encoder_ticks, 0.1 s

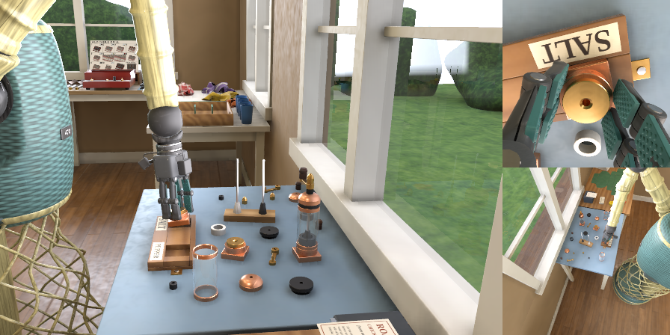R joints 143 -8 26 136 -77 -17 123, 486 -40 859, 11 -8 -99, 37 93 -4, 45. Torso joints 614. Base. Camera 712 -1110 1310, -3 95 -30, 100 4 1
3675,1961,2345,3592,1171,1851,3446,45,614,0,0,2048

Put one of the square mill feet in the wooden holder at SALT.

3630,2042,2352,3576,1228,1825,3340,36,613,0,0,2048
